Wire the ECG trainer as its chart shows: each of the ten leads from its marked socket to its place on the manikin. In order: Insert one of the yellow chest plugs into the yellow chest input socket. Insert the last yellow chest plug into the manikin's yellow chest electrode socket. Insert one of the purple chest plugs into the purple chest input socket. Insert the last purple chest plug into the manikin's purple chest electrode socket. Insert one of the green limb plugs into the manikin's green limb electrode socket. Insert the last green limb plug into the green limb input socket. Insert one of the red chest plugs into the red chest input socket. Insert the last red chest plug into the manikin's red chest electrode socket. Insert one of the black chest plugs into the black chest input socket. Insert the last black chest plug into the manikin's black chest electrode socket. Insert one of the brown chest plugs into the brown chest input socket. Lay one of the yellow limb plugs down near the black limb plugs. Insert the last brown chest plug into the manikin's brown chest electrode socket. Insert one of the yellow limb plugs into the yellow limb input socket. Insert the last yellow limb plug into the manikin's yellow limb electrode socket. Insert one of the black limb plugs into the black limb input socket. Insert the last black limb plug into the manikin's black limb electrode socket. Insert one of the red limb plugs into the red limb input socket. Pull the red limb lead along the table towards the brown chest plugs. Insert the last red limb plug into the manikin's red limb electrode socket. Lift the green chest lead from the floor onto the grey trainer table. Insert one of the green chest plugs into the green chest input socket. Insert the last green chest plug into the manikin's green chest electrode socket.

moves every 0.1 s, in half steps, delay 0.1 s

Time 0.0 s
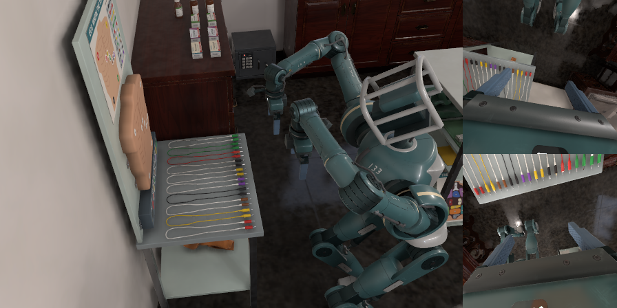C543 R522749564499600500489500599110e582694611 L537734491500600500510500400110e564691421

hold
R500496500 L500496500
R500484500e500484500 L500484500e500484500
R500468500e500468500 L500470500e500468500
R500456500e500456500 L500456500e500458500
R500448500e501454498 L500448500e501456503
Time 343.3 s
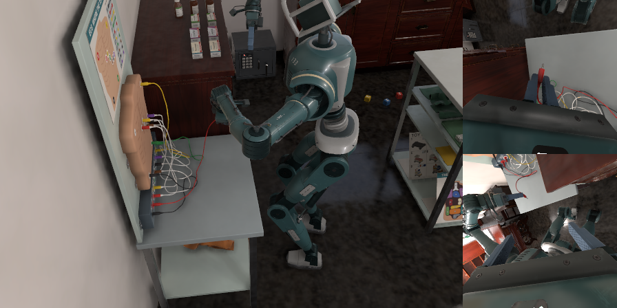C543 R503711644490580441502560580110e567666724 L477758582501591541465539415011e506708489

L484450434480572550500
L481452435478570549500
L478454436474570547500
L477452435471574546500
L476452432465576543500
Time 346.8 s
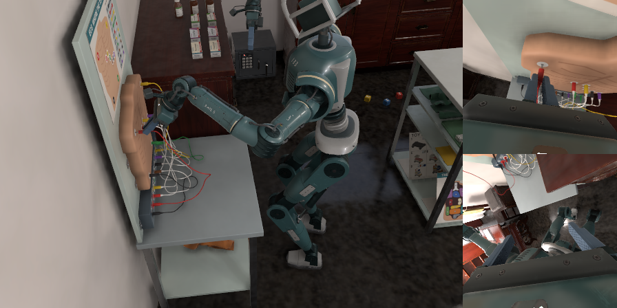C543 R503711644490580441502559580110e567667724 L412715517433574494491500600011e510703487

L485500499
L485500499
L483500498
L480500499
L477502497
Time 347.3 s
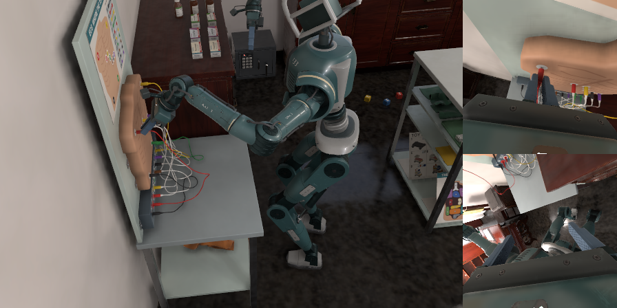C543 R504711644490580441502559580110e567667724 L410715517434575494491500600011e508702488

L479502498
L477500497
L472500497
L496504500499500502500
hold
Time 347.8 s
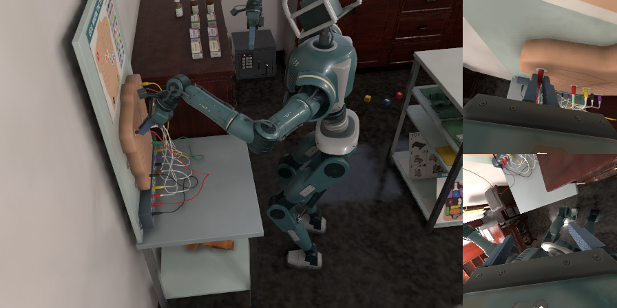C543 R504711644490580441502559580110e567667724 L409715517435576494491500600011e507702489

L499502502501500503500
hold
hold
hold
L499500502499500502510
L499500502501500503509
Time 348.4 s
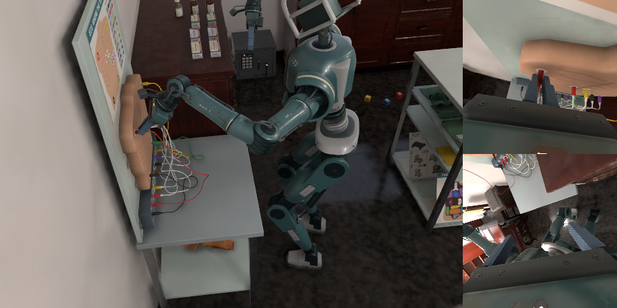C543 R503711644490580441502559580110e567667724 L409715517434575494490500600011e508702489

hold
hold
L503494499
L513480502
L531470504
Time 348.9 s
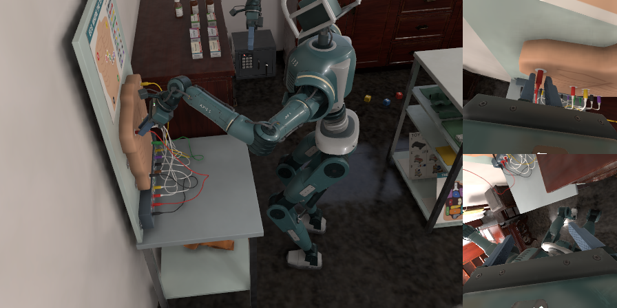C543 R503711644490580441502559580110e567667724 L409714517433574494490499600020e508702488

L557476511
L581490518
L602504533499500497500
L612518549502500492500
L609534563503500486500
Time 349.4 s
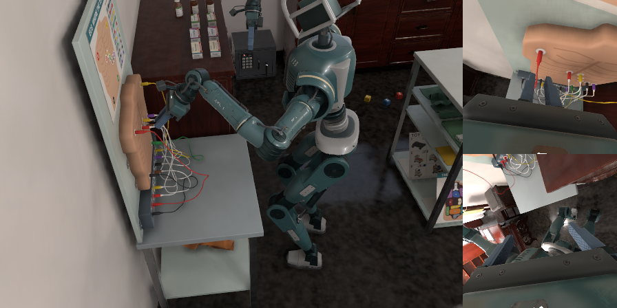C543 R503711644490580441502559580110e567667724 L432712524434575494490500600020e517706483

L601552570501502480500
L591566574502502474500
L582578574504500470500
L573590574504500470500
L565598572504500470500e476492513
